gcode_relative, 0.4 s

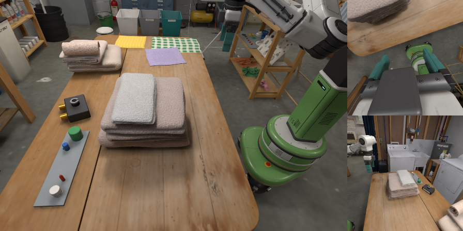R 623 201 397, 0 0 -100, 0 -100 0, 94. Base. Camera 770 957 693, 3 -72 -69, -99 -10 5

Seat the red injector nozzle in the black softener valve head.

M100 (base) 67.1 23.4 1.9
